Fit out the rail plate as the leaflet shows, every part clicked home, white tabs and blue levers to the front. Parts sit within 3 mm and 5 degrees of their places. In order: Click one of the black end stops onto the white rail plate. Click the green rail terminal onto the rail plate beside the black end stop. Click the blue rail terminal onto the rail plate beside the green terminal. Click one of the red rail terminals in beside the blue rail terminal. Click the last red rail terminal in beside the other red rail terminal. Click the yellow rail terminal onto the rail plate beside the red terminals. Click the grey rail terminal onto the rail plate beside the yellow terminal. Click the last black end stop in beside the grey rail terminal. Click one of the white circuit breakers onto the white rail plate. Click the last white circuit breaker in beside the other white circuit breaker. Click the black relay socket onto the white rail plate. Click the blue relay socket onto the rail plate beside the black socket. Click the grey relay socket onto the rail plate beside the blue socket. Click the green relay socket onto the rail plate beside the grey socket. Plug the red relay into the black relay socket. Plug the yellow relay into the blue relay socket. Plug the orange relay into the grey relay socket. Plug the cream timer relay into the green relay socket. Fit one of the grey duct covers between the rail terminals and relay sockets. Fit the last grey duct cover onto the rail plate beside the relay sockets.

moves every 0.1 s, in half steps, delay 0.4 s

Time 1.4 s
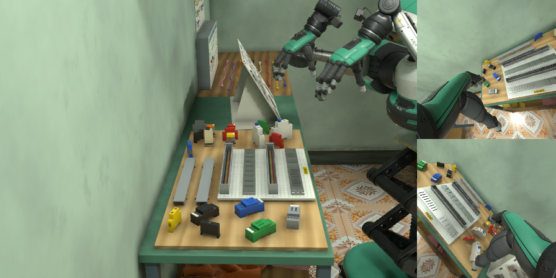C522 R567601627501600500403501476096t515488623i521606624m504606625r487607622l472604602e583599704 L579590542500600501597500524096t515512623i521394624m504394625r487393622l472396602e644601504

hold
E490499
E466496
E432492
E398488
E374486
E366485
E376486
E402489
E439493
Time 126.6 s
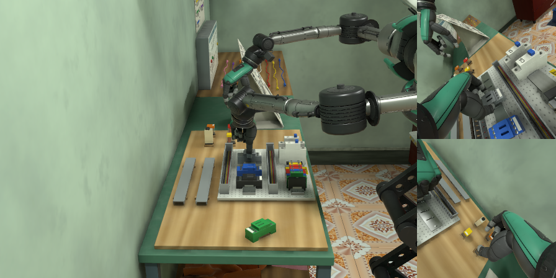C522 R520628645500600499404500473023t515520624i515573625m506543575r490540566l478539560e624575677 L526649588500600500491500400013t516474624i515436625m506455562r490458556l478458551e570585498

L502508500
L500508500
L500506500
L500508500
L500508500
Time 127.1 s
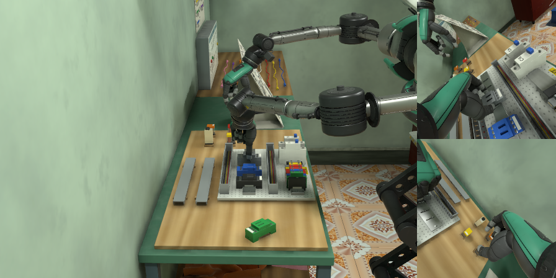C522 R520628645500600499404500473023t515520624i515573625m506543575r490540566l478539560e624575677 L526650588500600500490500401013t516474624i515436626m506455562r490457556l478458550e570586498

L500510500
L500508500
L502508500
hold
hold
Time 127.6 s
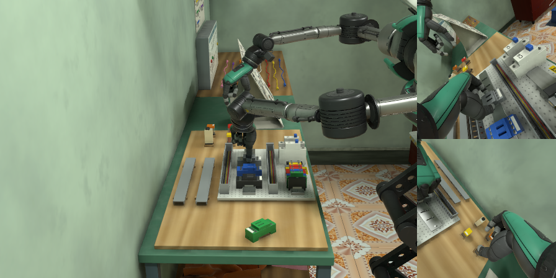C522 R520628645500600499404500473023t515520624i515573625m506543575r490540566l478539560e624575677 L526652588500600501489501401013t516474624i515436626m506455562r490457556l478458550e570588498

hold
L500504500t501483496i503516495
L500500498t500494499i501506499
L500500498498502500500t500501500i500499500
L500498498t500501500
L500486500t500502500i500499500
L502470498t500502500i500498500
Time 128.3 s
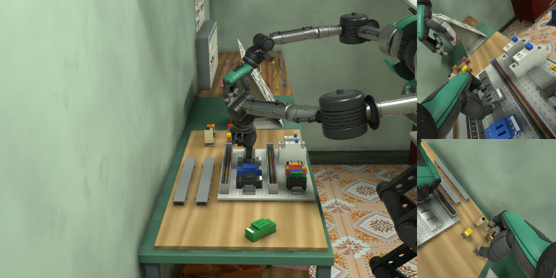C522 R520628645500600499404500473023t515520624i515573625m506543575r490540566l478539560e624575677 L526652588500600501490501401014t516474624i515436626m506455562r490457556l478458550e570588498

L500460490500496500500t500506500i500494500m500500502r500501501l500501501
L500462478500494500500i500492499m500501506r500501502l501503503
L500476457500490500500t500503500m500502507r500500505l500501504e501478451
L501490437500486500500i500497500m500501507r500501504l501501506e506480432
L500500409500478498500t499500500m500500506r500501507l501501505e516484408
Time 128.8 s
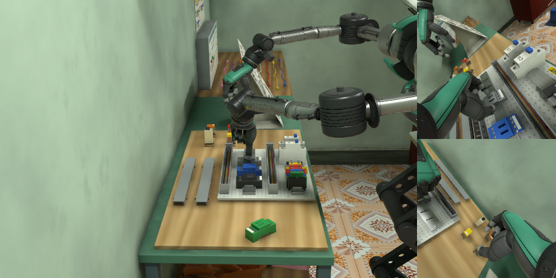C522 R520628645500600499404500473023t515520624i515573625m506543575r490540566l478539560e624575677 L526649587500600500489500401018t516477624i515432626m506455562r490457556l478458550e570587498

L500498388500474498500l500500503e526484396
L501498372500470500500r500501504l500500502e538482385
L502498364500468500500m500500501r500500502l500500502e550484385
L501500360500466498500m500500501l501500501e561488389
L499498358500468498500r500500501l501501501e569490398
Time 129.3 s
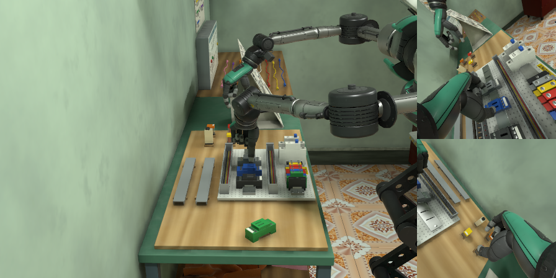C522 R520628645500600499404500473023t515520624i515573625m506543575r490540566l478539560e624575677 L526645571500600500503500400025t515481624i515425626m506457572r490459563l479461557e571581483

L499500358500468498500e571492410
L501500360498468498500
L500498368498468498500
L501498380500472500500
L500502400500476500500
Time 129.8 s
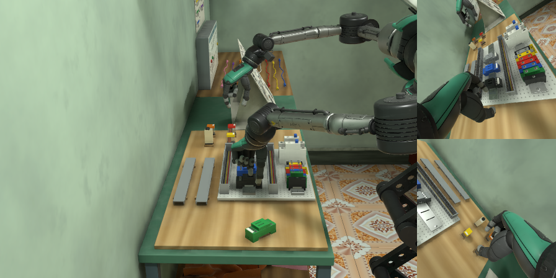C522 R520628645500600499404500473023t515520624i515573625m506543575r490540566l478539560e624574677 L526644536500600500531500405025t515481624i515425626m506457574r490460566l479461559e585578454

L500506421498482498500
L499516447498488498500
L498522468500492500500
L499518486500496500500
hold
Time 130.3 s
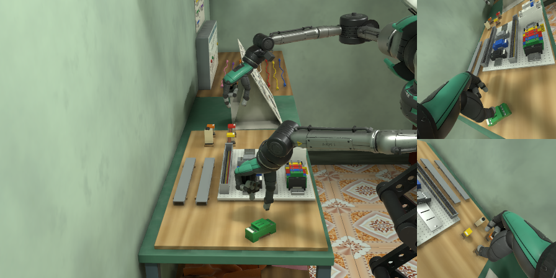C522 R520628645500600499404500473023t515520624i515573625m506543575r490540566l478539560e624575677 L526644505500600500554500416025t515481624i515425626m506457574r490460566l479461560e603578437

hold
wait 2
L500514498e494496503
L502528498
L502534498
L502532500t500497500i500504500
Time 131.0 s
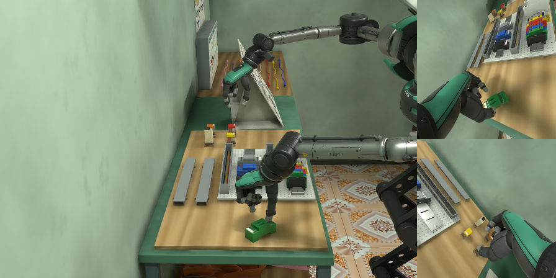C522 R520628645500600499404500473023t515520624i515573625m506543575r490540566l478539560e624575677 L526648499500600499558499419025t515481624i515425626m506457574r490460566l479461560e607579435

L500522502t500495500i500506500
L500510502t500495500i500506500
L500502500t500495500i500506500
Lt500496500i500506500
Lt500496500i500506500
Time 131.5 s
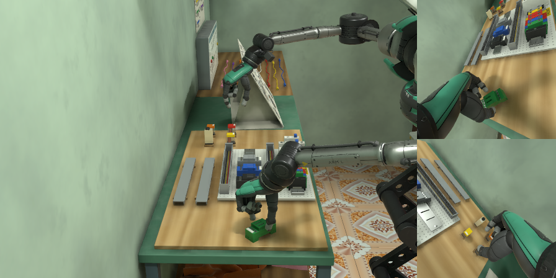C522 R520628645500600499404500473023t515520624i515573625m506543575r490540566l478539560e624575677 L526654499500600499558499419024t515481624i515426626m506457574r490460566l479461560e606580436

Lt500499499i500503499
Lt500491498i501510497m500500499r500500498l500500499
Lt502483495i503517494m500500497r500500497l500500497
Lt502478494i503521493l501500497
Lm500500497r500500497
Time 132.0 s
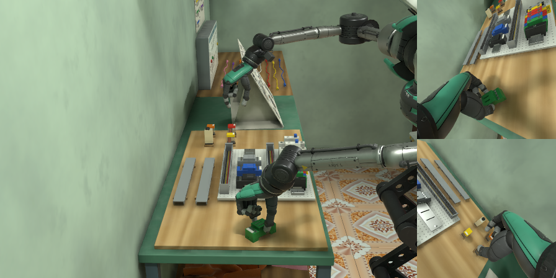C522 R520628645500600499404500473023t515520624i515573625m506543575r490540566l478539560e624575677 L526655499500600499558499419015t515475625i515433626m506457574r490460566l479461560e605580436

R502500500 Lt502478494m500500497r500500497l501499497
R513500496500496500500 L501494506500496500500m500500497
R528500489500490500500 L502490512500488500500m500500497r500500497l500500498
R553498480500480500500 L502480524500478500500m500500497r500500497l500500498
R578498472500470500500 L504472534500466500500
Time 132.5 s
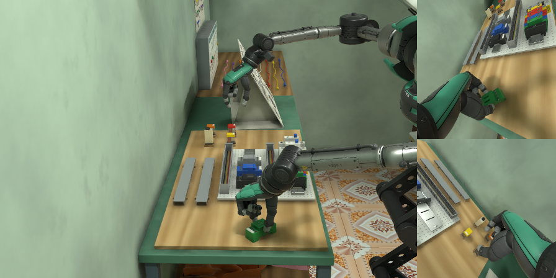C522 R520628645500600499404500473023t515520624i515573625m506543575r490540566l478539560e624575677 L526656499500600499558499419013t515474624i515436625m506457571r490460563l479461557e605580436

R597500464500462500500 L505464548498454500500m500500497r500499497l500499498
R607500460500458500500 L506458558498444500500
R609500460500458500500 L507458570500434500500
R607500460500460498500 L506462576500426502500m500499498r500499499l500499499e446500538
R601500461500462498500 L503466583500418502500
